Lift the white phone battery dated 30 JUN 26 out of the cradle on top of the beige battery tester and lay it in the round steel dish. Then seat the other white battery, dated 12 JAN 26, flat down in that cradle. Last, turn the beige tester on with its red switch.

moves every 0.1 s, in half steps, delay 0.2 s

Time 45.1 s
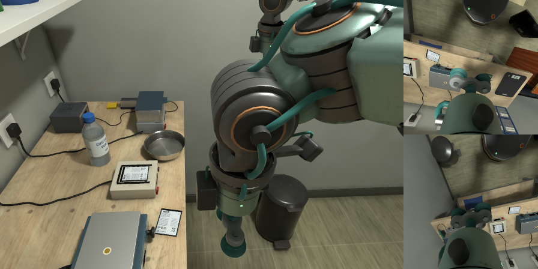C537 R546573424500600501508501400040e579488361 L513578298500600499508499400040e569503251

hold
R487506494500504500500
R469514486500510500500
R442526477500520500500
R417538467500528500500
R402544459500534500500
R396548455500536500500
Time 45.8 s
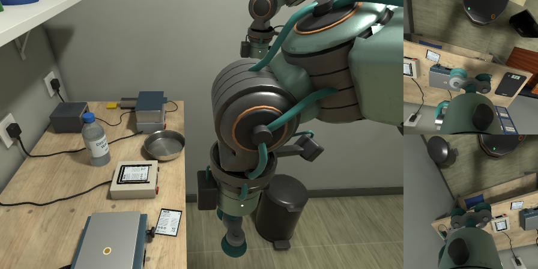C537 R537577420500600500497500400040e576489362 L513578298500600499508499400040e569503251

R394548456501536502500
R394548456501536502500
R396548455499536503500
R394548456499536503500
R392548457501536502500
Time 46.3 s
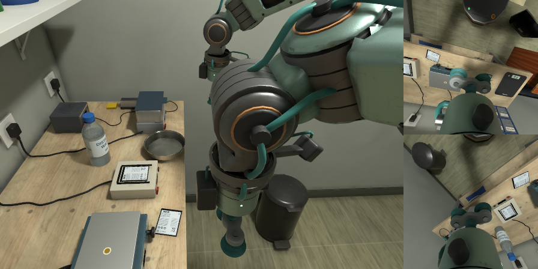C537 R509590409501600501465501406040e564498366 L513578298500600499508499400040e569503251

R394550456501538502500
R394550456501538502500
R395550458501536502500
R397556459501534502500
R400562460501534502500
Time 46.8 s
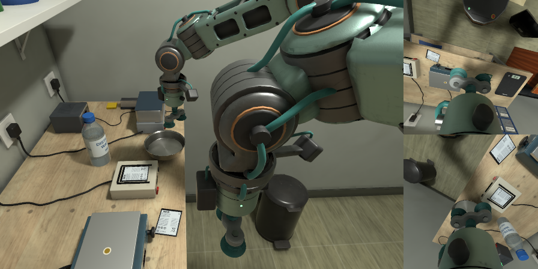C537 R480604397501600500436501423040e549514372 L513578298500600499508499400040e569503251

R412568464499532503500
R425572470499526503500
R446566480501518502500
R464552488501512502500
R480530492501508502500
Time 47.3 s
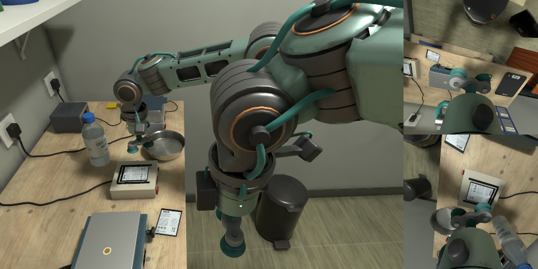C537 R457621387501600500418500443040e535543374 L512578298500600499508499400040e569503251

R492512496
hold
hold
R500502500
R497516497500498500500
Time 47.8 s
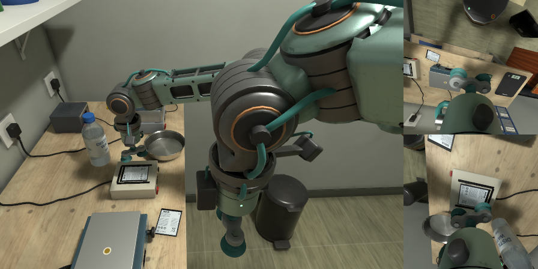C537 R453627386500600500415500448040e532556374 L513578298500600499508499400040e569503251

R495532493500498500460
R495548491500498500500
R495558491500498500500
R496554495
R497542499
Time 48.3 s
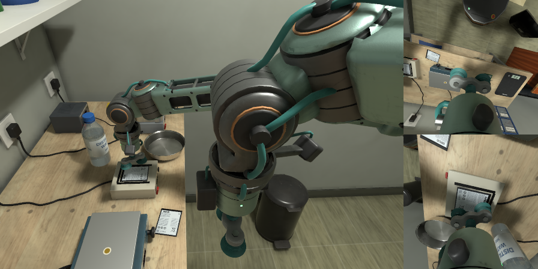C537 R452636384500600500416500446000e531566373 L513578298500600499508499400040e569503251

R500530500
R502524499
R500512500
hold
R500510500
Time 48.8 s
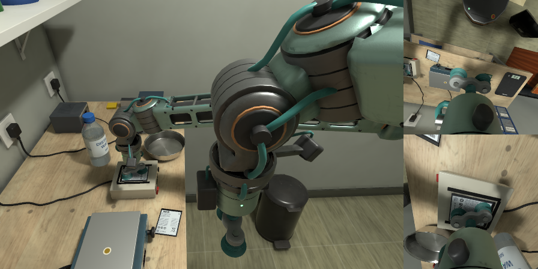C537 R451643384499600500416499446000e531573373 L513578298500600499508499400040e569503251

hold
hold
R501490502
R503472508
R512456532
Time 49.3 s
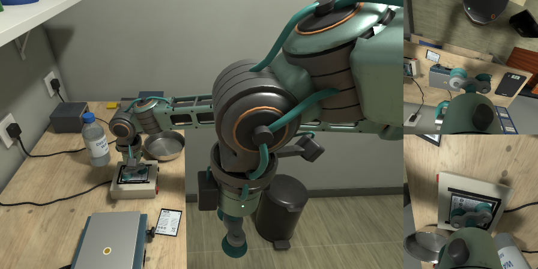C537 R452643384500600500416500446000e532574373 L513578298500600499508499400040e569503251

R528456560
R540472585
R545490599
R544502603500502496500
R544504601
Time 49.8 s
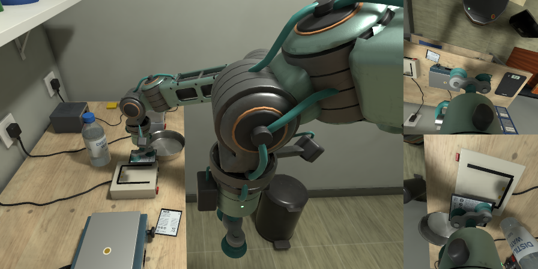C537 R458635398499600500416499446000e533558379 L513578298500600500508499400040e569503251

R540510590
R533518573
R523526551
R514526533502502499500
R506516515
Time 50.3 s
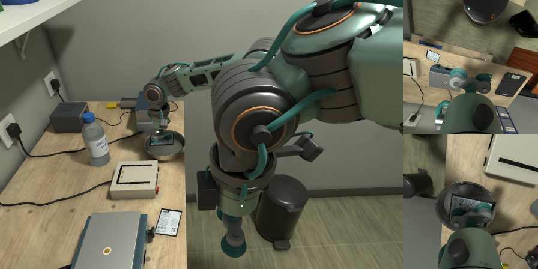C537 R468638421500600499415500447000e538555392 L513578298500600499508499400040e569503251

R501506504503500497500
hold
R502498499
hold
R500502500
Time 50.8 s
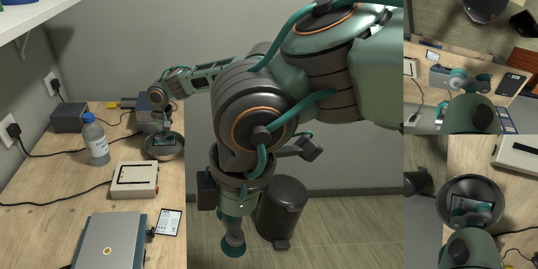C537 R469641424500600500415500447000e538558394 L513578298500600499508499400040e569503251

R501520502
R499536503
R497542503 L500500500
R500540504
R501530502
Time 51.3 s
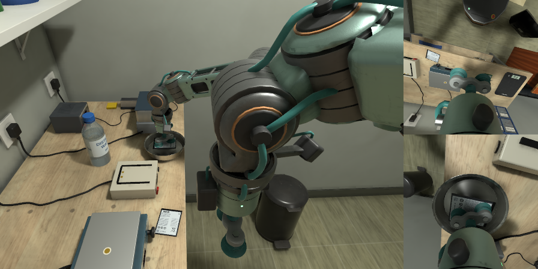C537 R469646425500600500415500447000e538562395 L513578298500600499508499400040e569503251

R502518499500500500530
R502508499
hold
hold
hold
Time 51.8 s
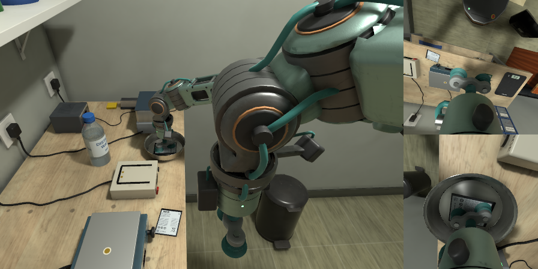C537 R469651425500600500415500447040e538568395 L513578298500600499508499400040e569503251

hold
hold
hold
hold
R500480500
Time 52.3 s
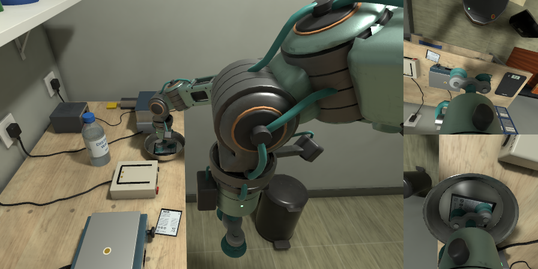C537 R469652425500600500415500447040e538569395 L513578298500600499508499400040e569503251

R499456498
R500426494
R502410482500498500500
R507420450500492500500
R514444416500488500500e498408441
R516470394500484500500
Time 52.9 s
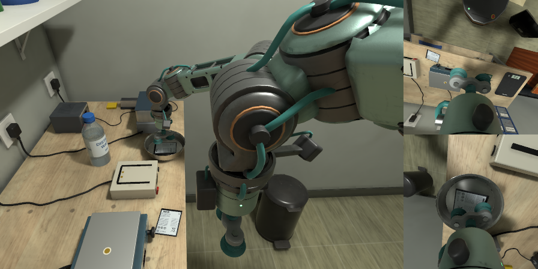C537 R469638424500600500416500447040e538555394 L513578298500600499508499400040e569503251

R517488385499482498500
R518498382499482498500
R519500384500482500500
R519500384498482501500
R519500384497482499500
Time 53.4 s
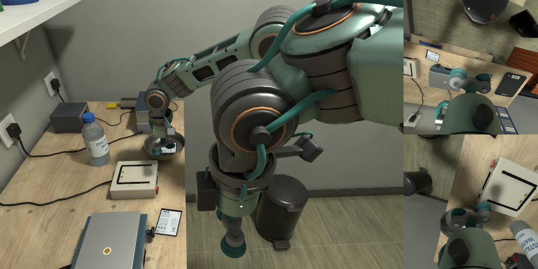C537 R473630397500600501424500435040e538535375 L513578298500600499508499400040e569503251

R519502384499482498500
R517506385500484500500
R515514396500486500500
R512522412500486500500
R510524435499488498500e501512457
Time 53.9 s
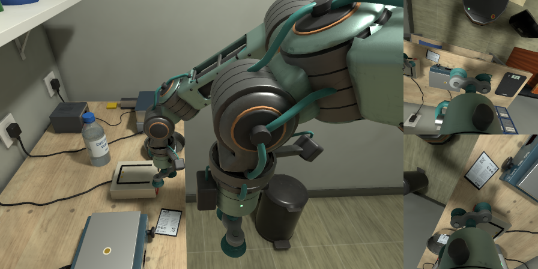C537 R478631366500600500436500423040e539528356 L513578298500600499508499400040e569503251

R507518457e499512468
R505510479498498501500
hold
R500500500
hold
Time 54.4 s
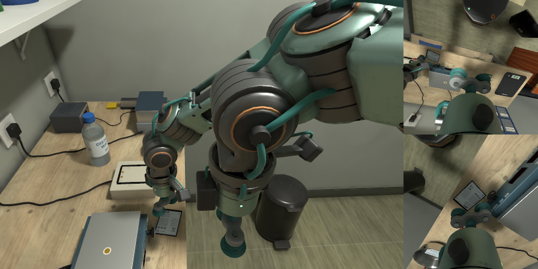C537 R480636350500600500442500419040e539530346 L513578298500600499508499400040e569503251

R500502500500498500500
R503518501500494500500
R505536502500490500460
R506558504500486500500
R506568504500484500500
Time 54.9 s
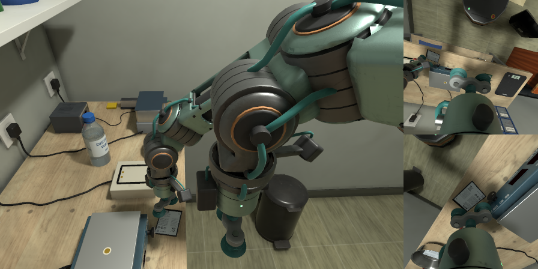C537 R480637350500600500444500417040e539531346 L513578298500600499508499400040e569503251

R505562502
R503548501500496500500
R502534499
R500524500
R500514500
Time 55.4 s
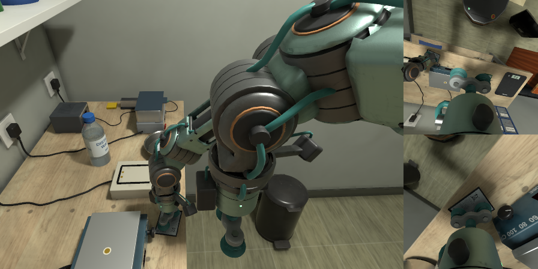C537 R482653351500600500452500412000e535542345 L513578298500600499508499400040e569503251

hold
R500510500500500500500
hold
R501506502
R506492511500492500500
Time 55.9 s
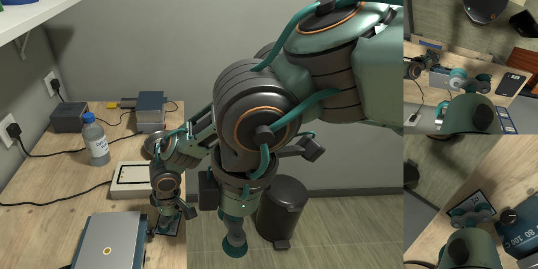C537 R482655351500600500452500412000e534544345 L513578298500600499508499400040e569503251

R510470522500484500500
R514436533498474501500
R517414545498464501500
R505412554498448501500
R485424557500434500500
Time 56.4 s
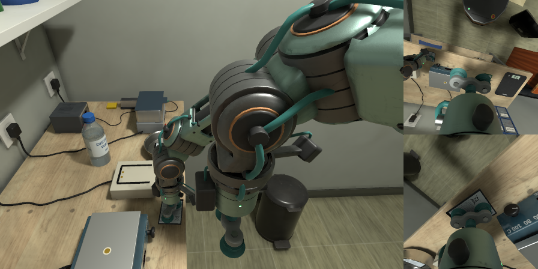C537 R484646356500600501466500406000e536538345 L512578298500600499508499400040e569503251

R458452554500424500500
R437478549498418501500
R426494547498414501500
R423498545501414502500
R422502544501416502500
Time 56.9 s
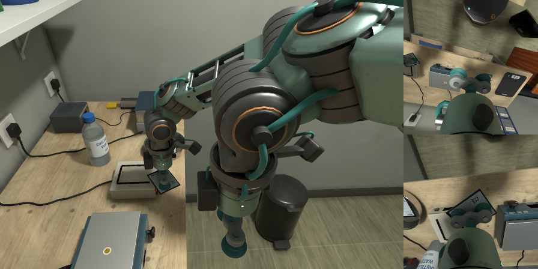C537 R475632370498600501531501405000e537533351 L513578298500600499508499400040e569503251

R425506540501416502500
R433516538501422502500
R442524534500434500500
R460530530500452500500
R479528525501472502500
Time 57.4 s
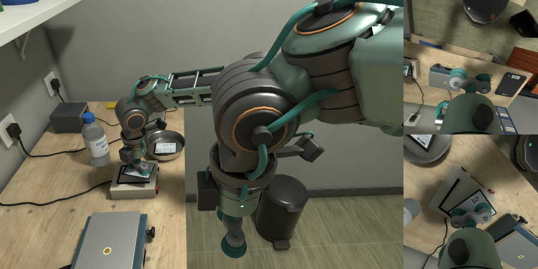C537 R455634381497600501588503453000e531556369 L513578298500600500508499400040e569503251

R493516509500486500500
hold
R501500497
hold
R502504499
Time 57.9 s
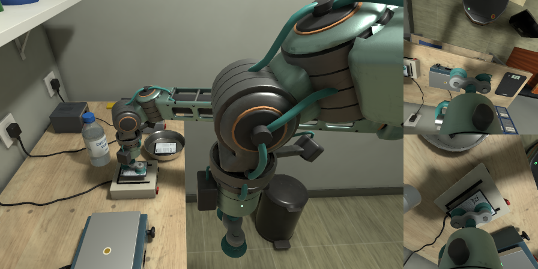C537 R451638384496600500596504471000e533576378 L513578298500600499508499400040e569503251

R504512499500502496500
R505520496500502494500
R503522497
R502518499499502498530
R503510501
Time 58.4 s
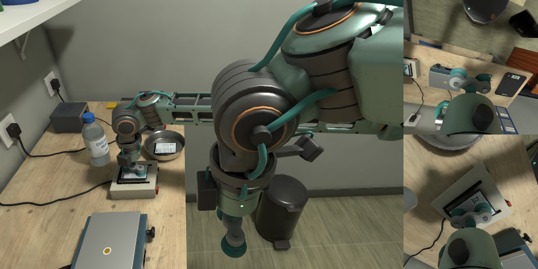C537 R451642384498600500595502470000e533578377 L513578298500600499508499400040e569503251

hold
hold
hold
hold
hold
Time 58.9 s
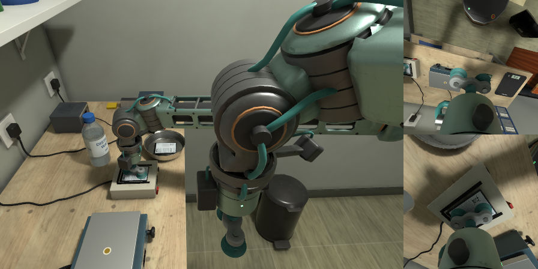C537 R451644384498600500595502469040e533580376 L513578298500600499508499400040e569503251

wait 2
R501482497501502502500e494452496
R508466493499508503500e489404487
R526466484498518505500
R547478476498524507500
R559482476497530510500
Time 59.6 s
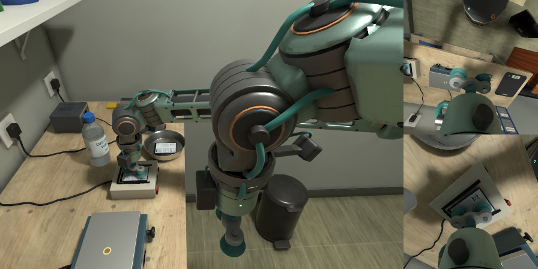C537 R452640384497600500594502467040e532570375 L512578298500600499508499400040e569503251

R576490468495538510500
R592498462493546511500
R602506458493548511500
R598516460493546509500
R568542471492536507500
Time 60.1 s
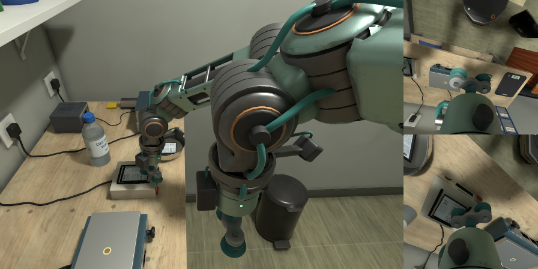C537 R469636376487599499579509439040e535538357 L513578298500600499508499400040e569504251

R535564485495524504500
R511564496496514501500
R502548499498508501500
R502526499
hold
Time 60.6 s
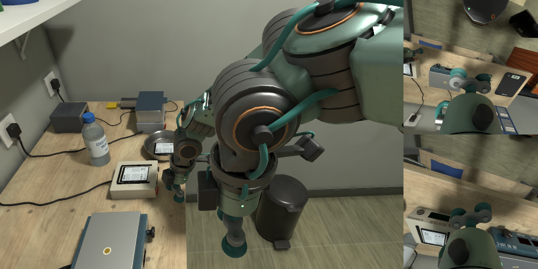C537 R484647370480598498557510419040e537534350 L513578298500600499508499400040e569504251

hold
hold
R492500501
R483498500
R467498497
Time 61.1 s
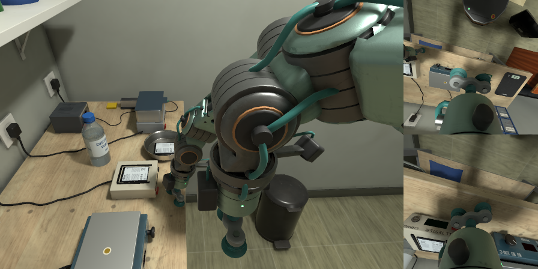C537 R484650369479598498556510418040e536537350 L513578298500600499508499400040e569504251

R454498496
R465498498
R485500499
hold
hold
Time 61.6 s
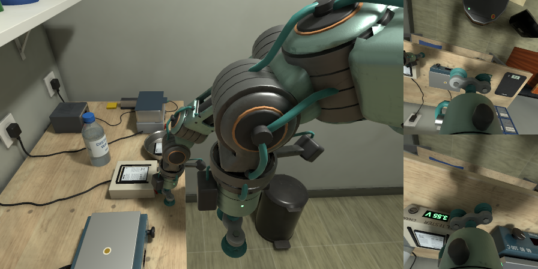C537 R476650369480598498556510418040e535540352 L513578298500600499508499400040e569504251

R521498505
R545490507
R562456505e524442478
R563418502
R552398502
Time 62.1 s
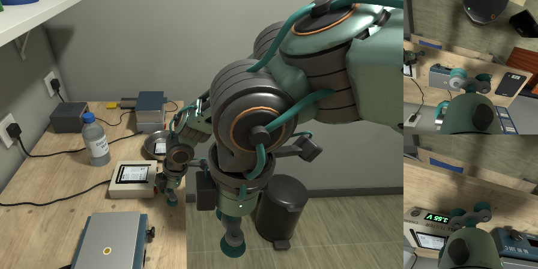C537 R480650370479598498556510418040e536537351 L512578298500600499508499400040e569504251

R537398501
R522418502
R514444503
R507472502
R502490499
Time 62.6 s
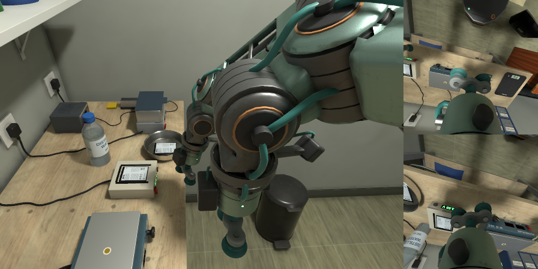C537 R492625370479598499556511418040e548515346 L513578298500600499508499400040e569503251

hold
hold
hold
hold
hold
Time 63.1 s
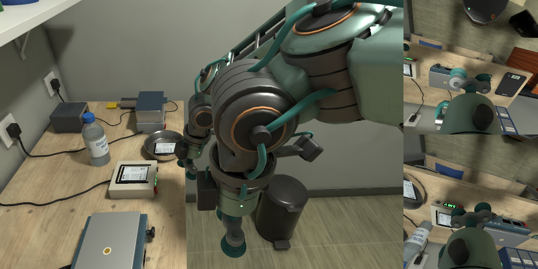C537 R493623370479598499556511418040e549514346 L513578298500600499508499400040e569503251

hold
hold
hold
hold
hold
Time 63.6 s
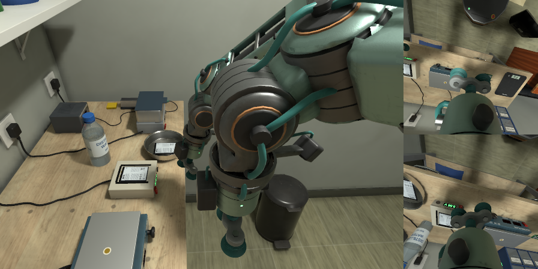C537 R493623370480598499556510418040e549514346 L513578298500600499508499400040e569503251

done
